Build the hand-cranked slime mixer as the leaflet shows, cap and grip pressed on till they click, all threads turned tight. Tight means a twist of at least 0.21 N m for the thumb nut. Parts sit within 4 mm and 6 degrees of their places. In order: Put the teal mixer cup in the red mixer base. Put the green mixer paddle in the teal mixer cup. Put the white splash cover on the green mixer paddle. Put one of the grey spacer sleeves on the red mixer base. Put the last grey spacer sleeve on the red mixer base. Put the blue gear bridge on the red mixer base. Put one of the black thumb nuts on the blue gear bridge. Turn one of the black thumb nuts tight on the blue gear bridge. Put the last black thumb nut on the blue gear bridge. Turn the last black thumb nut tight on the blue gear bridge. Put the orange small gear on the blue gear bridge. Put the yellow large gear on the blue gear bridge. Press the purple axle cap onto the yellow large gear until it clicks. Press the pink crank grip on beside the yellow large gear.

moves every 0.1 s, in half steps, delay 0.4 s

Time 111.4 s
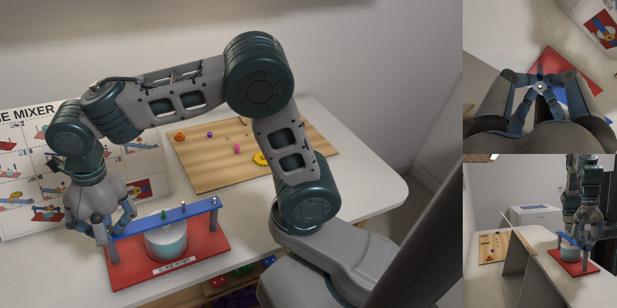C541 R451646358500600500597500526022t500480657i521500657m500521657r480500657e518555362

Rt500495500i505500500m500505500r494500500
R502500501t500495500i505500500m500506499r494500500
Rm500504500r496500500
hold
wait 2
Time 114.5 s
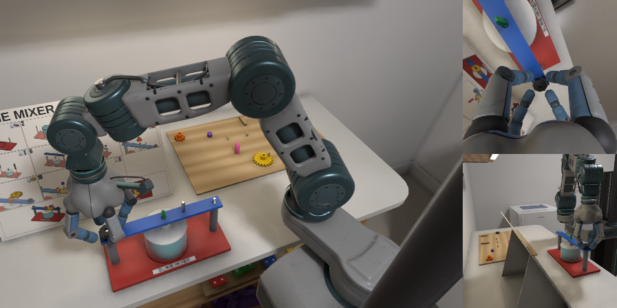C541 R450645359500600500432500427038t500471658i528500657m500529657r472500657e519560367

R500500500500394500500
R500502500500392500500
R501500498500392500500
R500500500500408500500t500506500i492500501m500495500r504500500
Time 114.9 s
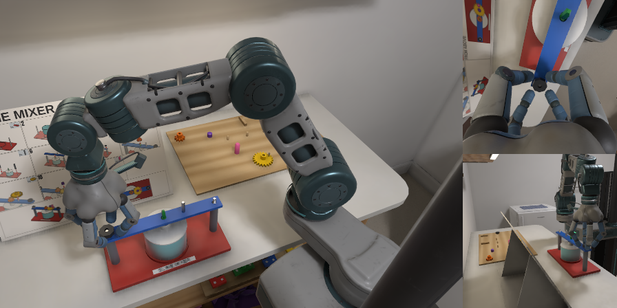C541 R451645358500600500504500400038t500471658i528500657m500529657r472500657e520560367

R500500500500448500500i491500501
R500502500t500506500i496500500m500495500r504500500
Rt500505500i499500500m500495500r504500500
R500500500500518500500m500495500r504500500
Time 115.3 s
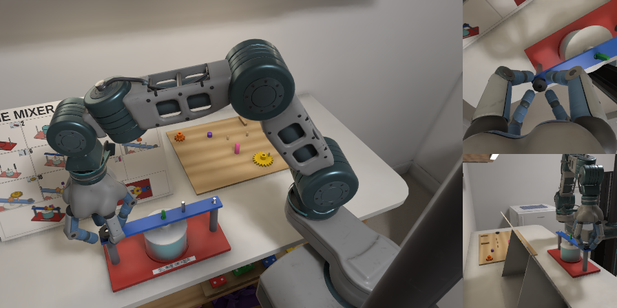C541 R451645358500600500573500432038t500471658i528500657m500529657r472500657e519561368

R500500500500558500500t500500499m500499500r504500500
R502500501500592500500t500507497i490500496m500492496r507500497
R502500501500606500500t500513494i481500491m500483491r515500492e501502503
R500500500500608500500t500516492i477500488m500478488r519500489
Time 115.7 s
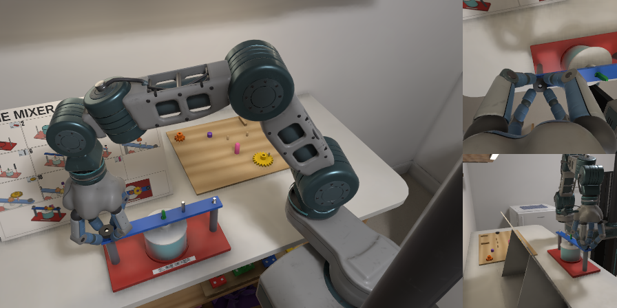C541 R450645358500600500587500450026t500478658i523500658m500523658r476500657e519561368

R500500500500608500500t500514493i480500489m500480489r517500490
R501500498500608500500t500513494i481500490m500481490r516500491
R501498498500608500500r516500492
R500498500500608500500
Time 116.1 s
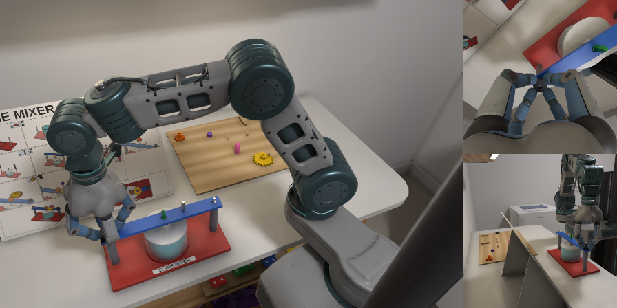C541 R450646359500600500547500412023t500480657i521500657m500521657r479500657e519561368

R500498500500608500500
R500498500500608500500
R500498500500608500500
R500498500500608500500
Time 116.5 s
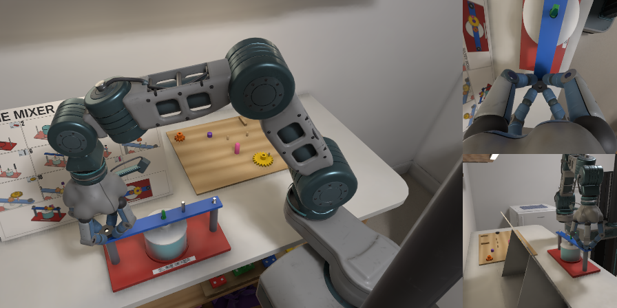C541 R451646359500600500471500404022t500480657i521500657m500521657r479500656e519560368

R500498500500608500500
R498498499500608500500
R498498499500608500500
R500498500500608500500
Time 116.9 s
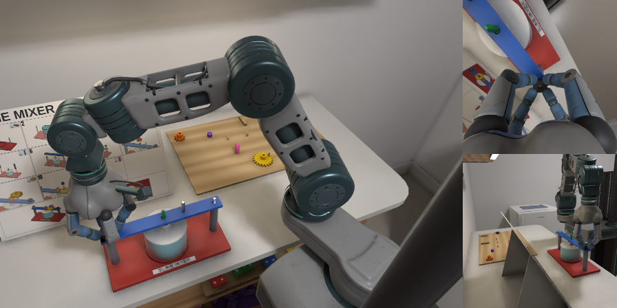C541 R451646359500600500412500453022t500480657i521500657m500521657r479500656e519559367

R500498500502608501500e503500499
R500500500502608501500
R500498500499608502500
R499498502500608500500
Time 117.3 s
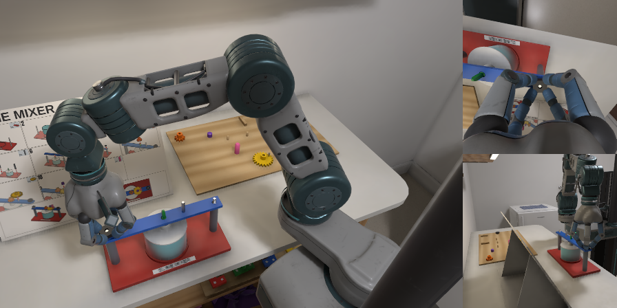C541 R451646358500600500404500530022t500480657i521500657m500521657r479500656e519558366

R499500502500608500500
R500500500500608500500
R500498500500608500500
R500498500500608500500
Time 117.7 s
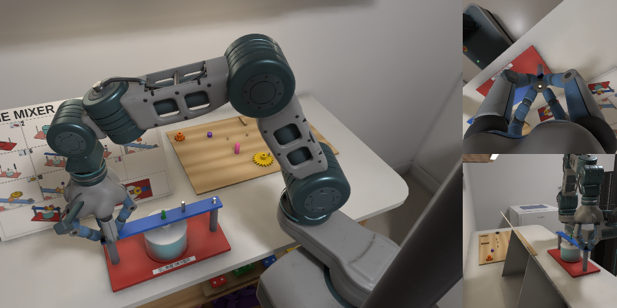C541 R451646358500600500453500589022t500480657i521500657m500521657r479500656e519558365

R500498500502608501500
R500498500502608501500
R500500500500608500500
R500498500500592500500
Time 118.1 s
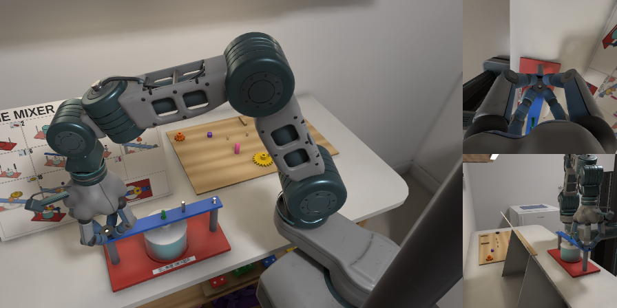C541 R451646358500600500530500596022t500480657i521500657m500521657r479500656e518557364

R500498500500552500500
hold
Rt500511495i484500492m500483492r514500494
Rt500509496i487500494m500487494r510500495
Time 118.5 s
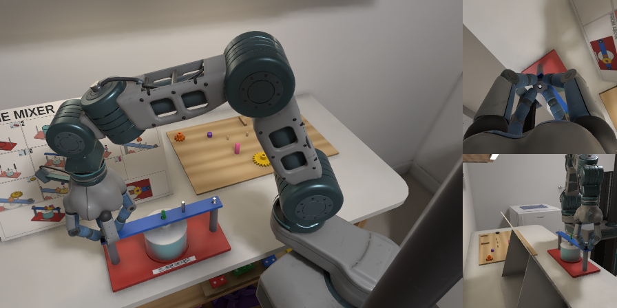C541 R450646358500600500589500546022t500480657i521500657m500521657r479500656e518556362

Rt500507497i489500495m500489495r509500496
Rt500503499i495500498m500495498r504500498
Rt500499500i501500500m500501500r499500500
R502498501t500497500i502500500m500502500r497500500
Rt500496500i504500500m500504500r496500500
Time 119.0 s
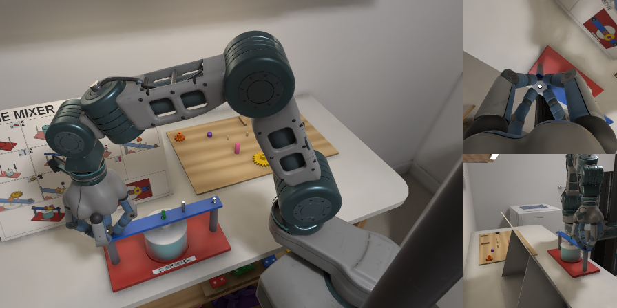C541 R450646358500600500597500525023t500480657i521500657m500522657r479500657e518555362

Rt500493500i506500500m500506500r494500500
R500500500m500504500r496500501
Rt500497500
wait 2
R500498500500498500500
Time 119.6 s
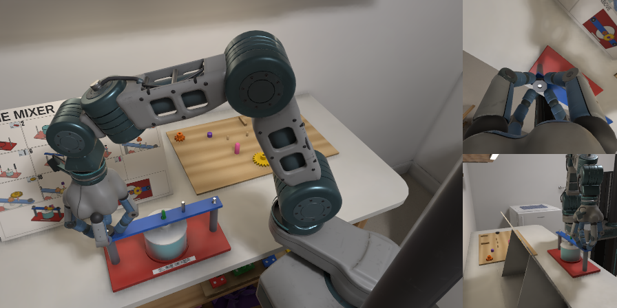C541 R451646359500600500597500525032t500474658i525500658m500526657r474500657e518555362

R500498500500464500500
R500500500500422500500
R502500501500400500500
R502498501500394500500
R500498500500392500500
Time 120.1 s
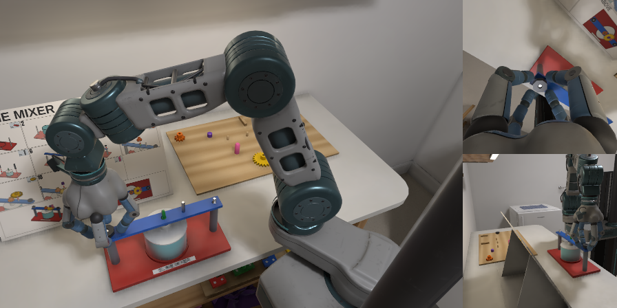C541 R450646358500600500597500526037t500471658i529500658m500528657r472500658e518555362

R500500500500392500500
R500500500500392500500
R500500500500392500500
R500498500500392500500
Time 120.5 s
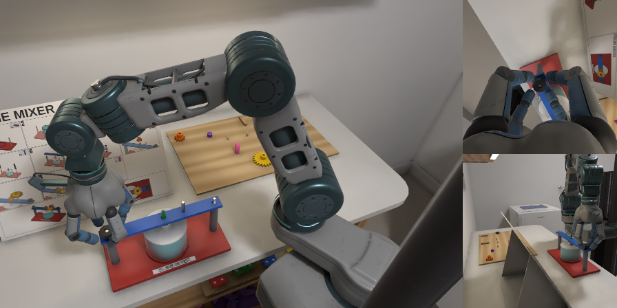C541 R451645359500600500562500579037t500471658i529500658m500528657r472500658e519556363

R500498500500392500500e502510511
R502500501500392500500
R502500501500392500500
R498500499500394500500
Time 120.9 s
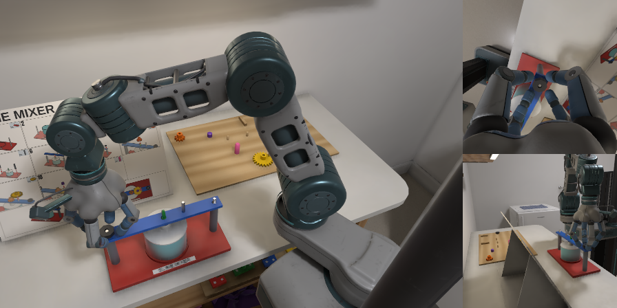C541 R450645359500600500487500599037t500471658i529500658m500528657r472500658e519557364

R498500499501394498500
R502500501501392498500
R502500501500392500500
R500500500500392500500
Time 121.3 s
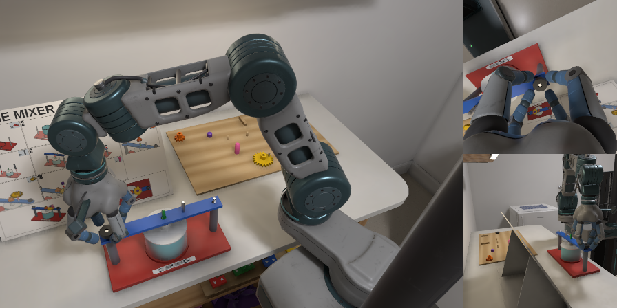C541 R451645359500600500421500561037t500471658i529500658m500528657r472500658e519558366

R500500500500392500500
R500500500500392500500
R501500498500394500500
R501500498500394500500
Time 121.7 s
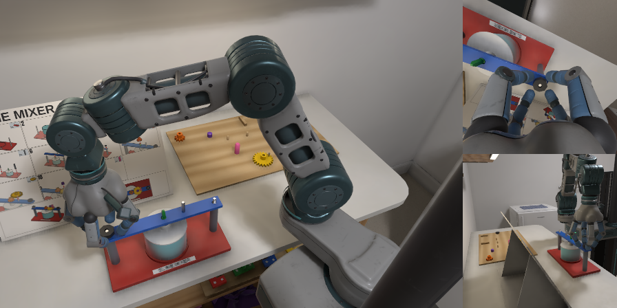C541 R451645359500600500401500487037t500471658i529500658m500528657r472500658e519559366

R500502500500392500500
R502502501500392500500
R500500500500396500500t500504500i496500500m500496500r504500500
R500500500500428500500t500505500i494500500m500495500r506500500
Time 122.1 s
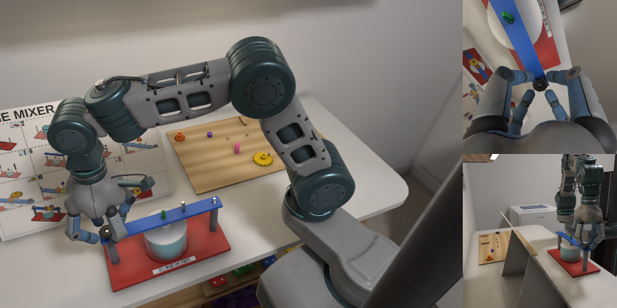C541 R450645358500600500439500421037t500471658i529500658m500528657r472500658e519560367

R500502500502468501500t500506500i494500500m500495500r506500500
Rt500506500i494500500m500495500r506500500
R500500500500504500500t500502499i497500499m500498499r503500499
R500500500500536500500t500507496i488500494m500489495r512500494
